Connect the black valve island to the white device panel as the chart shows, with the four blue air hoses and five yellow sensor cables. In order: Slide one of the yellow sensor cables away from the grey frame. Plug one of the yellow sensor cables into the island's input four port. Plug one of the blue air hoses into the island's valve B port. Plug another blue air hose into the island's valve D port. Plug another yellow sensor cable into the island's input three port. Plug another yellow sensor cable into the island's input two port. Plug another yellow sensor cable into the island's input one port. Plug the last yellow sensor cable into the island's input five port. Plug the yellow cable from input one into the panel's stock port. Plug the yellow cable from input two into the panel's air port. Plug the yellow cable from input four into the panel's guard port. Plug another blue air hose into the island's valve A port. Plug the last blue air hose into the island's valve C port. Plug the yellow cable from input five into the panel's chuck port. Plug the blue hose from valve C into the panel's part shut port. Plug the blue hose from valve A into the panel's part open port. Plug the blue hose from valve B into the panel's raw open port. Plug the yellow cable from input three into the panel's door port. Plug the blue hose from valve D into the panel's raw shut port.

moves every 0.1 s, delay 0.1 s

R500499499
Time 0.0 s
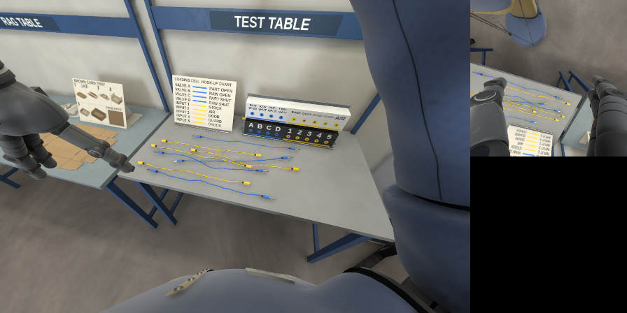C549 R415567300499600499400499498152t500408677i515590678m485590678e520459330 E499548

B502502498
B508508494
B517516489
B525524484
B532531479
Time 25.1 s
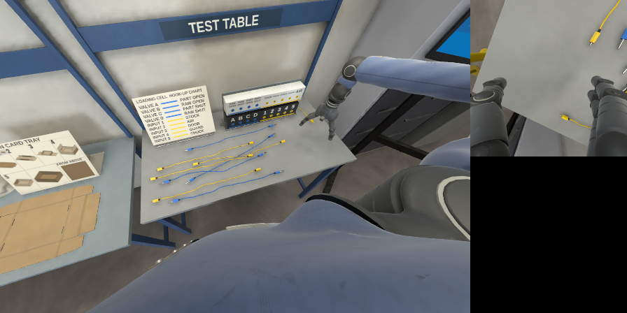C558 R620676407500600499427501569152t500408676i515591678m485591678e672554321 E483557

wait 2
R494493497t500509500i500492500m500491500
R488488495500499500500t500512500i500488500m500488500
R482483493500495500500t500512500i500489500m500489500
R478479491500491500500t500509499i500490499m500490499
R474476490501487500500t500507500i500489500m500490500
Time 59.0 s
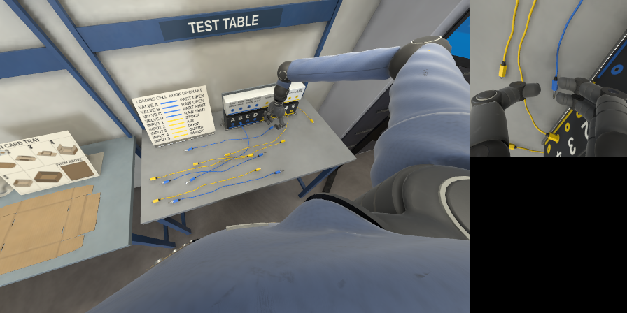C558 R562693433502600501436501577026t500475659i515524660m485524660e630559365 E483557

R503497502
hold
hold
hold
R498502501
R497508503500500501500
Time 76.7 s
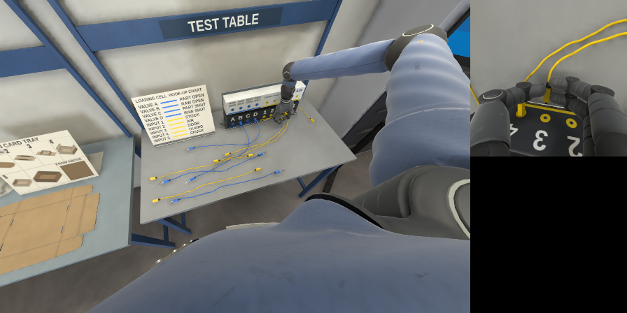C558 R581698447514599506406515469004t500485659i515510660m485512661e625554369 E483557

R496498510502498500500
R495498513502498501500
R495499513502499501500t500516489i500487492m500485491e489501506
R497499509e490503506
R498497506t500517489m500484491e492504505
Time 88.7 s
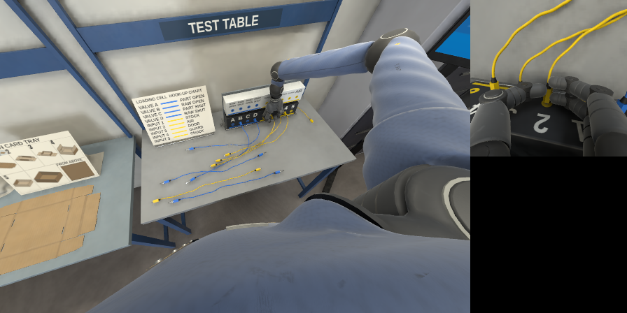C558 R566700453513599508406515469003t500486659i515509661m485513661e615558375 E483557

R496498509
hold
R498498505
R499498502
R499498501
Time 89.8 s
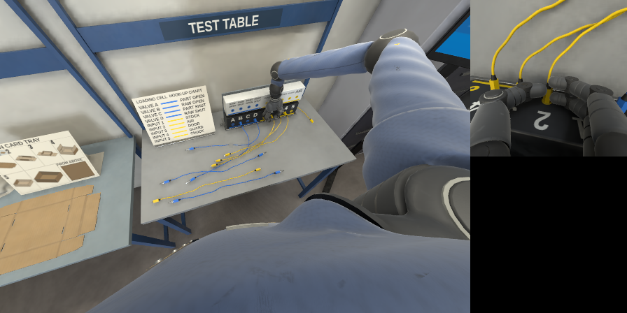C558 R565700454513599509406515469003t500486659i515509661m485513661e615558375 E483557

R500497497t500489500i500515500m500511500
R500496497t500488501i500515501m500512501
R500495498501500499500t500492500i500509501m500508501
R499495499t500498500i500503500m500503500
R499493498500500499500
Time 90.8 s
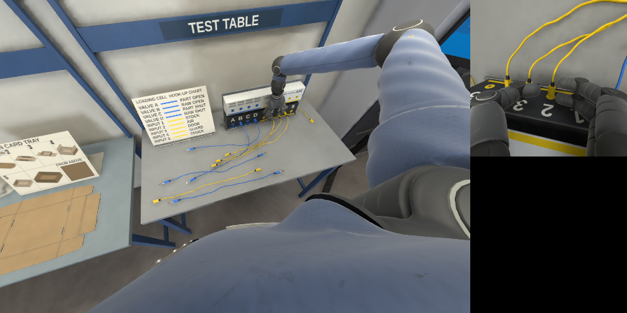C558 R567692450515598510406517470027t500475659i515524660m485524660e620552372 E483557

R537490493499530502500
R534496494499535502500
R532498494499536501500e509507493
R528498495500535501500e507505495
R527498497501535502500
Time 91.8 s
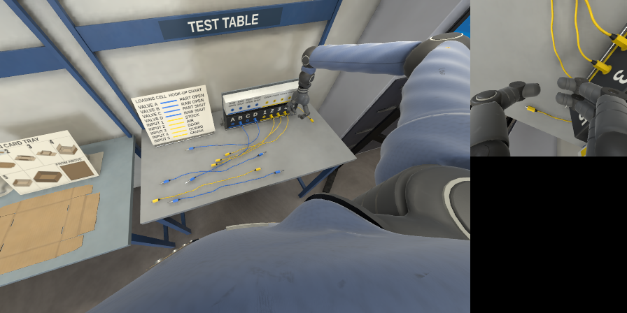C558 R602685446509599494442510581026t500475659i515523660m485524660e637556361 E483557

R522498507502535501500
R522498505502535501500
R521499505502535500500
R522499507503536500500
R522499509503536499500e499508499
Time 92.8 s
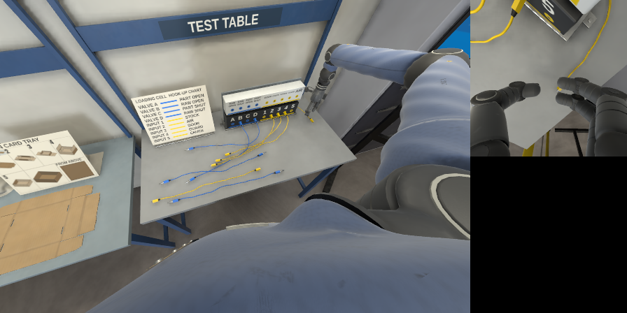C558 R628687455500600495568503574026t500475659i515523660m485524660e641563357 E483557

R520507511502522498500
R515507510501514499500
R511506508501508499500
R507504503
R502501499
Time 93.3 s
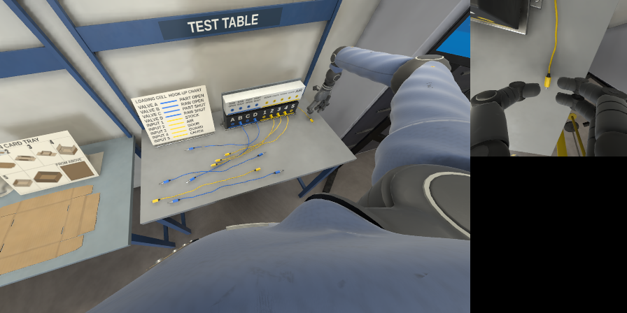C558 R639691460500600497590501544026t500475659i515523660m485524660e636568360 E483557

hold
hold
hold
hold
hold
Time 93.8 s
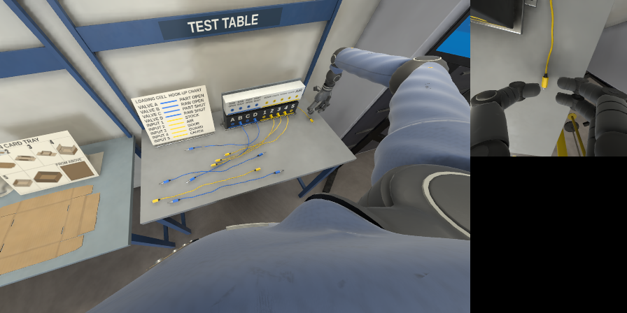C558 R639692461501600497590500543026t500475659i515523660m485524660e635569360 E483557

hold
hold
hold
R498502497500502500500
R497508495501503500500
R497514494502503501500
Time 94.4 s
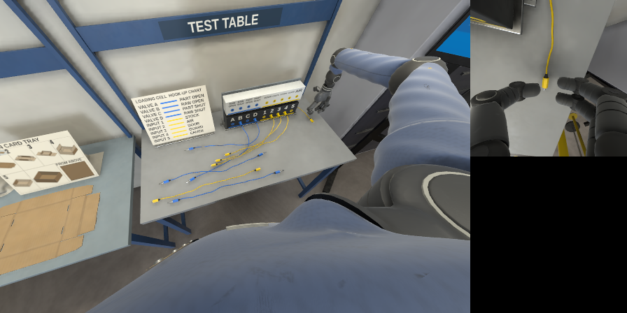C558 R639694461501600497591500542026t500475659i515523660m485524660e635569360 E483557

R497517494502503501500
R497520495501503501500
R497520496501502500500
R498517496501501500500
R499512498e489509506
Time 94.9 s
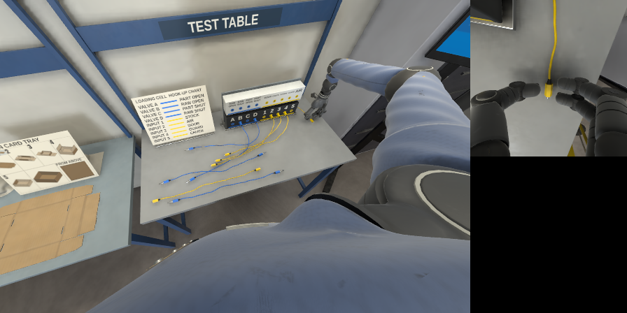C558 R638705459500600499593500538026t500475659i515523660m485524660e636575358 E483557

R500507498
R499503498
hold
hold
hold
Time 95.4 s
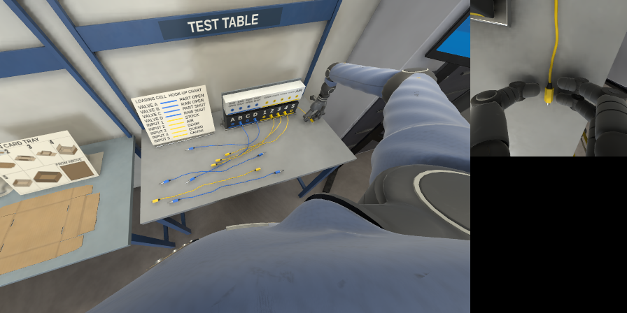C558 R638708459500600500593500537026t500475659i515523660m485524660e635576359 E483557

Rt500505500i500495500m500495500
R499498499499501500500
Ri500495500m500495500
Rt500503500i500495500m500495500
R500497498500500499500t500503500i500495500m500495500
Rt500503500i500495500m500495500
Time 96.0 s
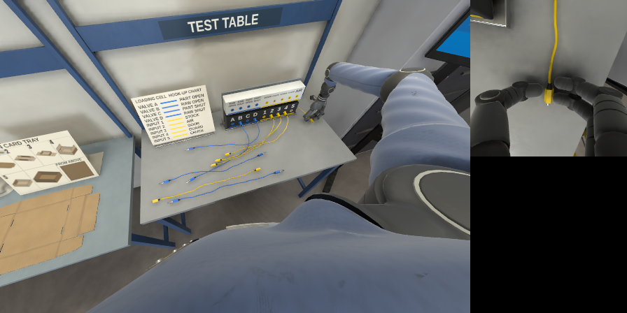C558 R638708459500600499593501537016t500480659i515518660m485518660e634577359 E483557

Rt500504500i500495500m500495500
R499499498499500500500t500504500i500495500m500495500
Rt500504500i500495500m500495500
R499498498t500499499i500495500m500500499
Rt500504497i500497499m500496498
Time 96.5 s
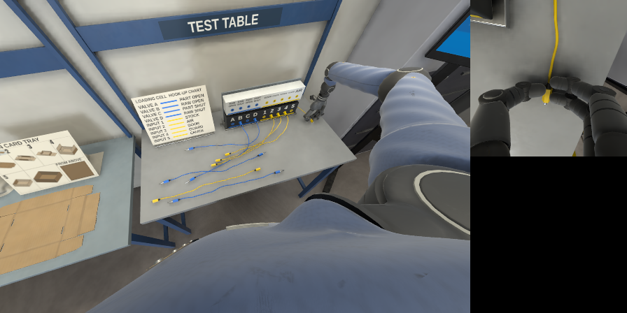C558 R638708459500600498593501537005t500484659i515511660m485512661e633577360 E483557

Rt500513491i500491494m500489493
R499497498t500520487i500486490m500483490
R500491497t500522485i500484489m500481489
R503484495t500522485
R507476486t500522485i500483489m500480488
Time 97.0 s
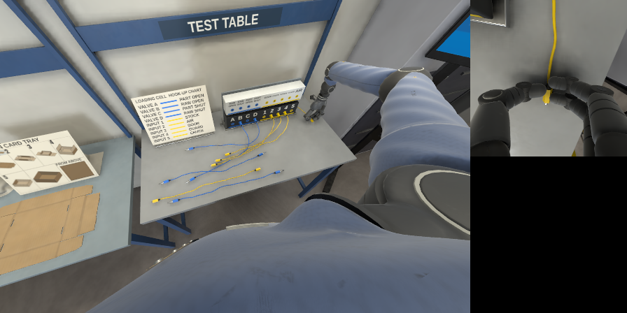C558 R638707459500600498593501537003t500485658i515509660m485513660e634576360 E483557

R510470476
R514471463t500522485m500479488
R515475452e541483463
R513482455
R508488468
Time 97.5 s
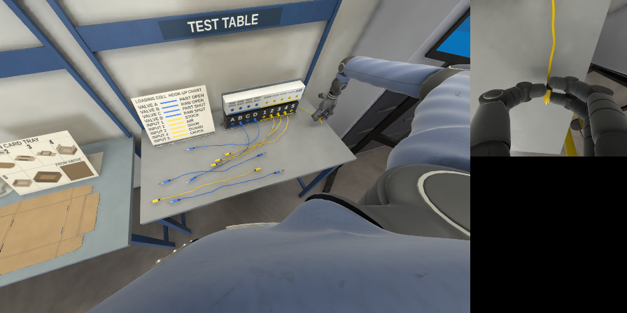C558 R644695446501600498593500537003t500485659i515509660m485513661e654566344 E483557

R504493477e512506484
R504495479e511511484
R506495477e512509481
R506493477e512509480
R505492477e510510483
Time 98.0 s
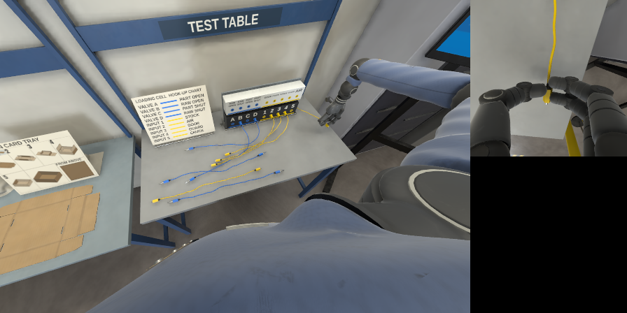C558 R648690431501600498593500537003t500485659i515509660m485513661e665566331 E483557

R504494480e508510485
R503495484e506508488
R503496487e504508491
R502496488e504506490
R502496487e504507490
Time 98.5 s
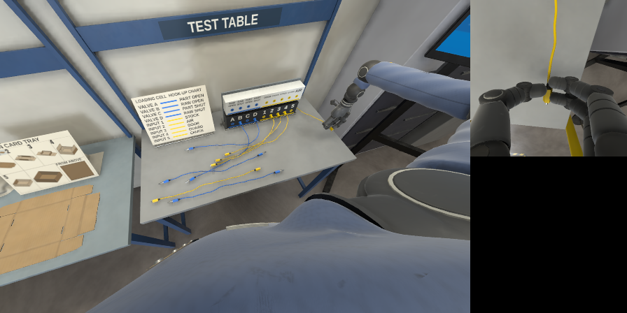C558 R651688421501600498593500537003t500485659i515509660m485513661e670569321 E483557

R503495486e504506491
R503495486e504507490
R503495487e504508489
R502496486e504508489
R503496486e504507489
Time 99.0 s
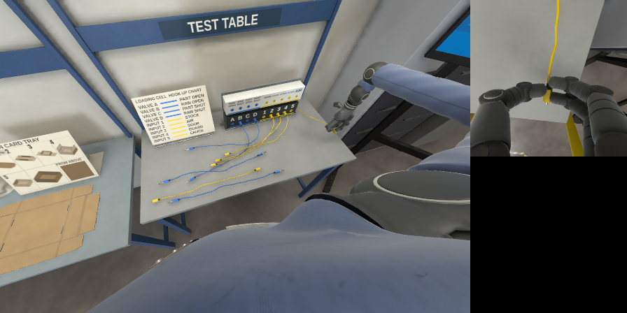C558 R653686414501600498593500537003t500485659i515509660m485513661e674571314 E483557

R503495487e503507491
R503495487e503509490
R506494478500497501500e509493483
R509493464500493501500
R511490455500492500500
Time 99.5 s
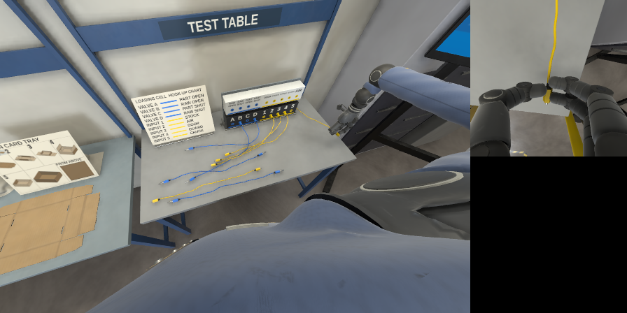C558 R655685408500600498593500537003t500485659i515509660m485513661e678570306 E483557

R510490451500490501500
R510492449500488501500e507435481
R512493448499487501500
R513494444499485502500
R515495435500481502500
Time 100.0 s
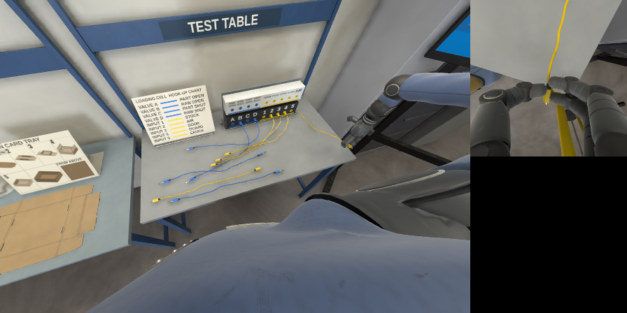C558 R661681382502600498582500557003t500485659i515509660m485513661e683535295 E483557

R516494428500477502500
R516492425500475502500
R516493425499474502500
R515493426499473501500
R504493438499472501500
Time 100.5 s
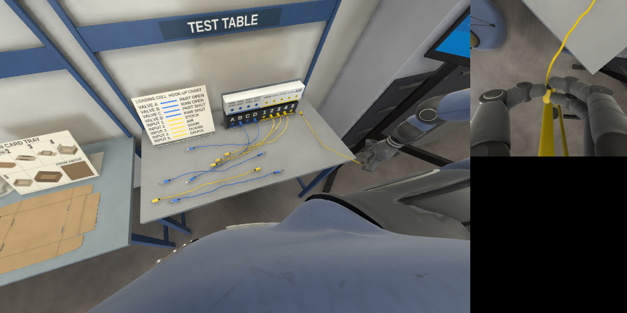C558 R669679349501600497555502583003t500485659i515509660m485513661e678502285 E483557

R479493468499471501500
R458494500499470501500
R449495528499470501500
R448496544499470500500
R448497549499470500500
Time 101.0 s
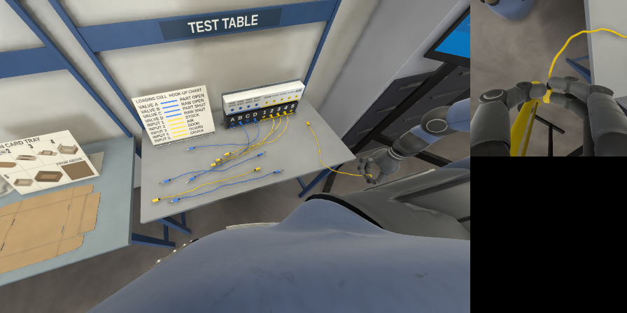C558 R657676335502600497497503600003t500485659i515509660m485513661e676495287 E483557

R449497547499471500500
R453497542499473499500
R457497538500475499500
R465498530500480500500
R474499522500485500500
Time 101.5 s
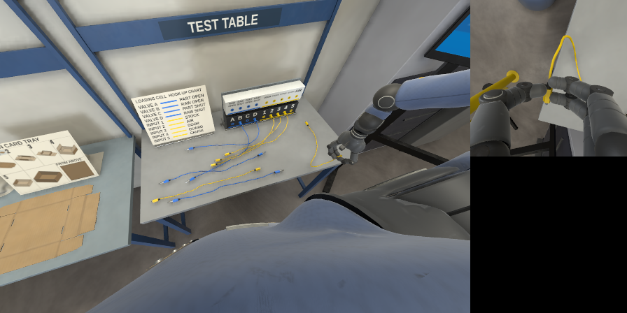C558 R631675359504600496446505584003t500485659i515509660m485513661e680520297 E483557

R478499519500488499500
R479499518500489499500
R480500518500489499500
R483500515500491499500
R487500510500494499500
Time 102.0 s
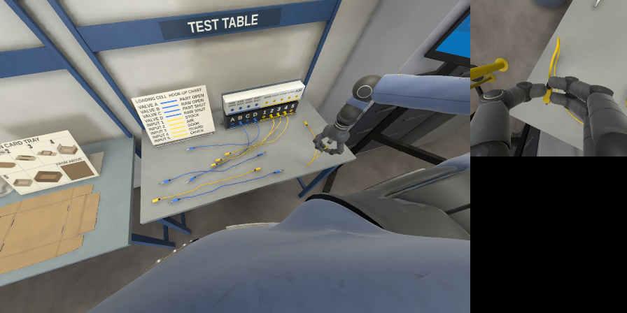C558 R620675369505600497428506570003t500485659i515509660m485513661e682550300 E483557

R491499506500495499500
R492499505500496499500
R492499506500496499500e496512507
R491500505500496500500e496505508
R491499507501496500500e496500509
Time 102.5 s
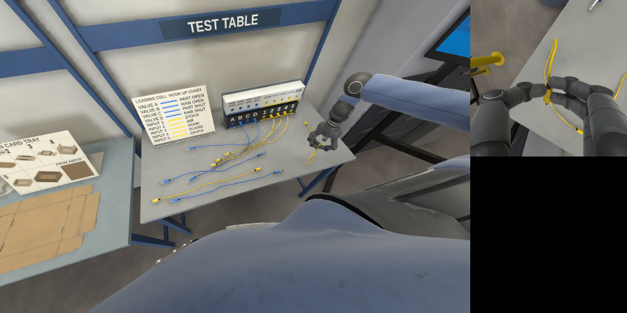C558 R614676375506600497421506561003t500485659i515509660m485513661e680567302 E483557

R492500506501496499500e496501509
R492499506500496499500e496500510
R492499505500496500500e496499509
R492499506500496500500e497498508
R492499505500496500500e496498509
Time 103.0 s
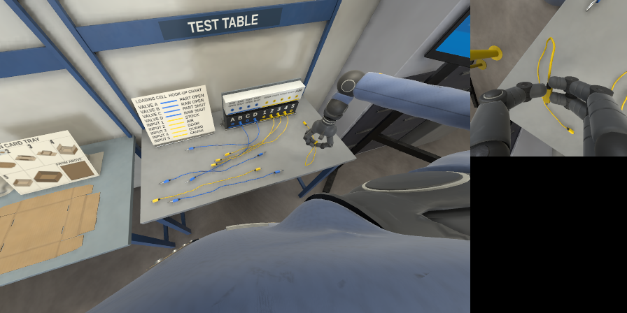C558 R610676378507600497417507555003t500485659i515509660m485513661e678568308 E483557

R492499505500496500500e496501508
R492499505501496500500e496501507
R491499506501496500500e495500509
R489500509500494500500e493501513
R486501511500493500500e491502516
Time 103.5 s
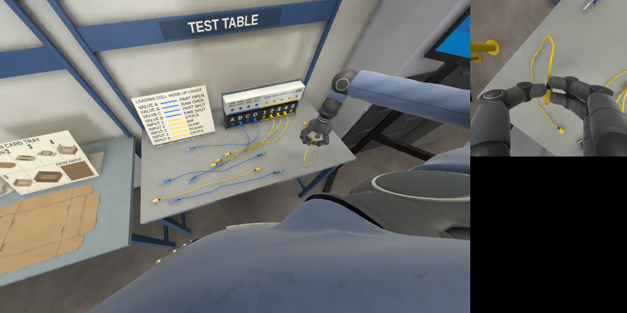C558 R606677383507600498412507548003t500485659i515509660m485513661e675568313 E483557

R485501512500493499500e491501517
R485500512500492499500e490503517
R485500512500492500500e490503516
R486501512501493500500e491502514
R485501512501492500500e490502515
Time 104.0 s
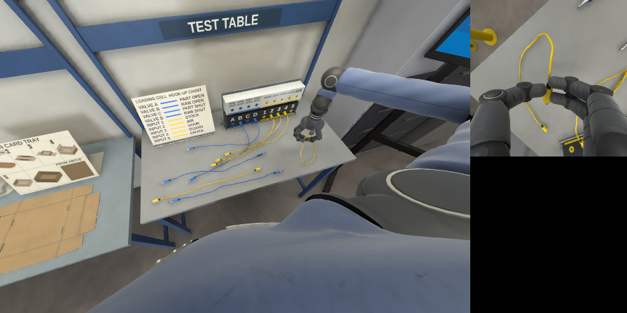C558 R598678390507600499406507534003t500485659i515509660m485513661e670570322 E483557

R476502520500488499500e483504525
R464505531500483499500e471509538
R456507540500480499500e464510544
R451508546501479499500e458512546
R448509549501478499500e452516546
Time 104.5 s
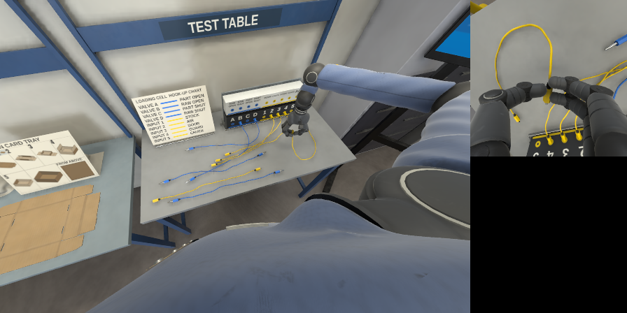C558 R585681402508600500401508513003t500485659i515509660m485513661e657573340 E483557

R450514550501479499500e449518543
R456519548501482499500e451512538
R467522541502486500500e459499532
R478522533502490500500e467490526
R488518524502494500500e476489519
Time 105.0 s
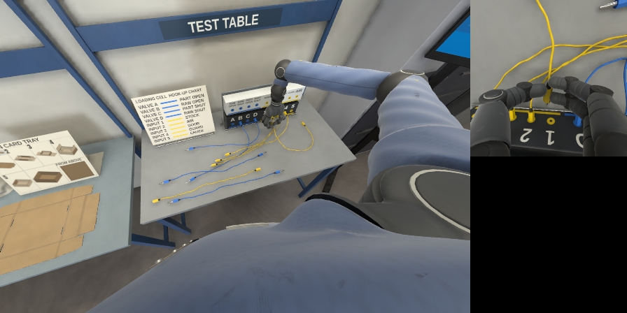C558 R559692430508600502404509473001t500486659i515507659m485513661e631578362 E483557

R494513515e484493512
R498506507e493497505
R499501502t500522484i500485490m500478487e496502502
R499500499501500500500t500521486i500486492m500480489
R499499498t500518488i500489493m500482490
